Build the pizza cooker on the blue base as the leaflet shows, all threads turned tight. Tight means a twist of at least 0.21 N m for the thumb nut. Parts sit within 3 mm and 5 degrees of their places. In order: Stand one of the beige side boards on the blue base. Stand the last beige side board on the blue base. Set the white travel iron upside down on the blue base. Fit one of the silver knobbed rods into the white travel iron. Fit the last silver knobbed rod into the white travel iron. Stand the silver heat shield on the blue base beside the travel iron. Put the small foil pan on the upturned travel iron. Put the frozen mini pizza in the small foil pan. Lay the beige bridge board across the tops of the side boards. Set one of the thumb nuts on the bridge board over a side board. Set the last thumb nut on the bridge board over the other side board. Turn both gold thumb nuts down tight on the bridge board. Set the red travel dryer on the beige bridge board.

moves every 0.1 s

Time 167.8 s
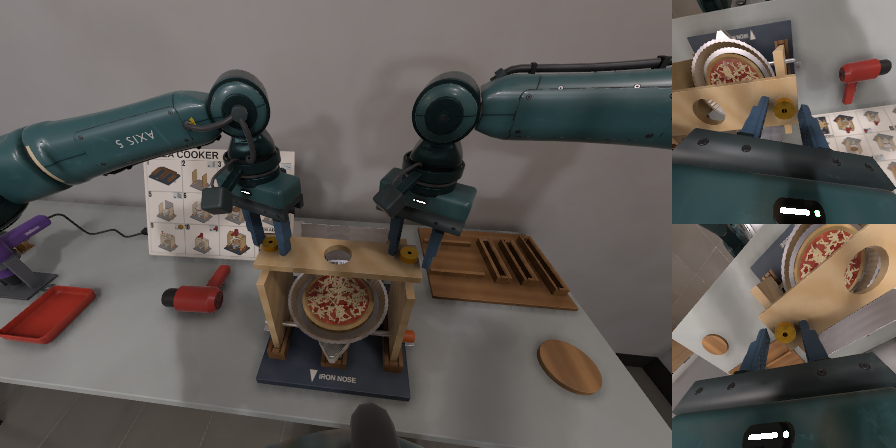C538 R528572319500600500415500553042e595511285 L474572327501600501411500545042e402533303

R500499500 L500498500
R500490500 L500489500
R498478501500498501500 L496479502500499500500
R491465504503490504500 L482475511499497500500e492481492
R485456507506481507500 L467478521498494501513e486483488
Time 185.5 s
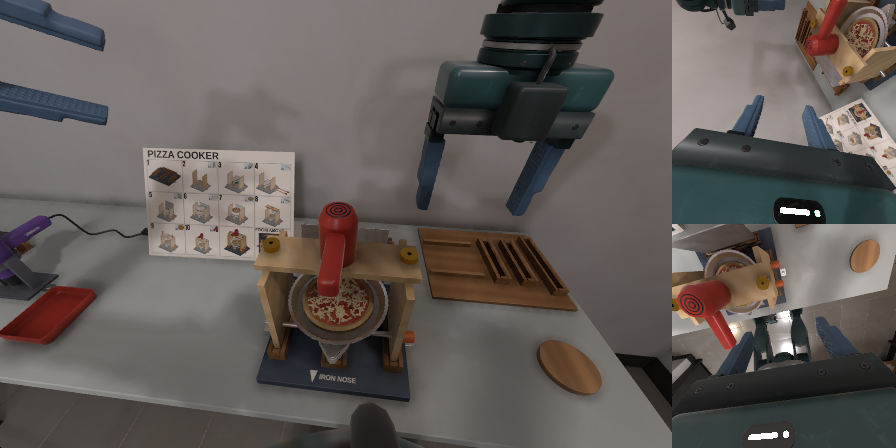C538 R537540304499600499599501490085e601504276 L450508311580539546454588505055e366537245

R545518478e541519472
R539516481e533518474
R530512486
R519508491
R508503496
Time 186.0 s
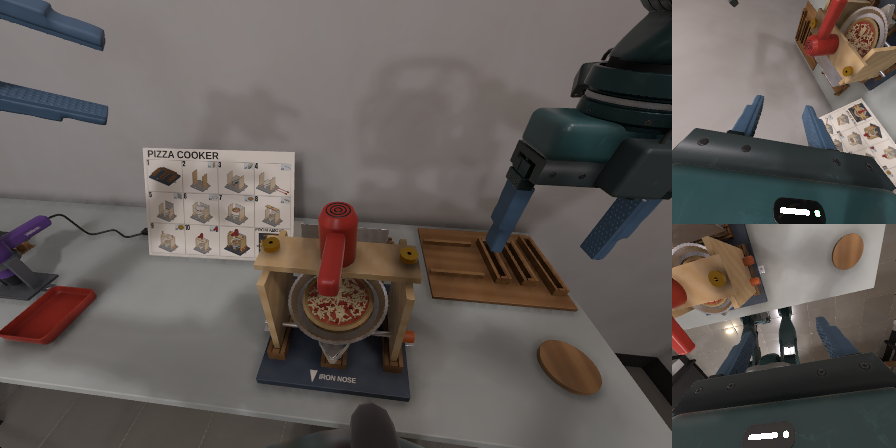C538 R553546296499600499599501490085e617512264 L450508311580539546454588505055e366537245

R501501499500500499500
hold
R500500500
hold
hold
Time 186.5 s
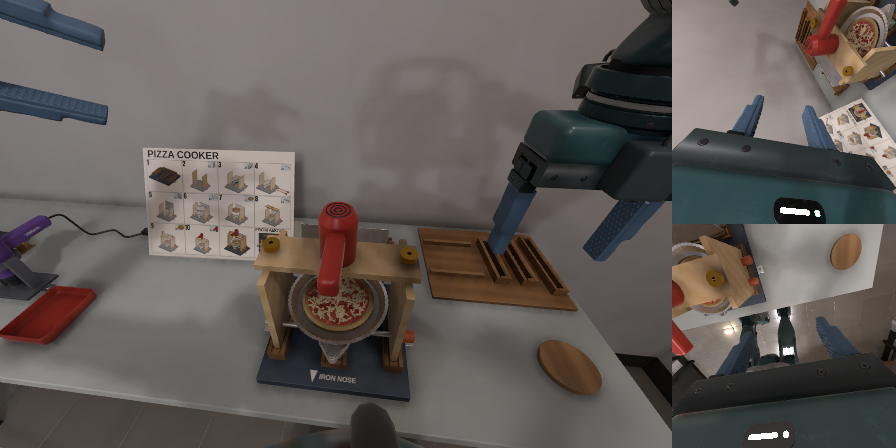C538 R553546296500600499599500490085e617512264 L450508311580539546454588505055e366537245

hold
hold
hold
hold
hold
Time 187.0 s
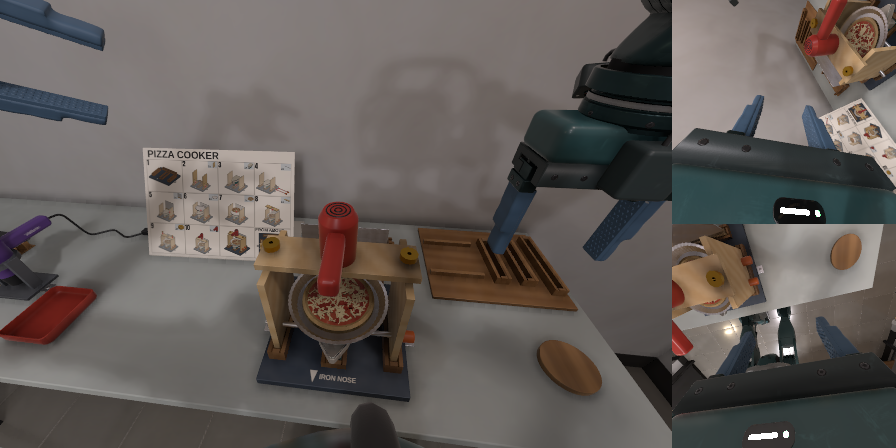C538 R553546296500600499599500490085e617512264 L450508311580539546454588505055e366537245

done
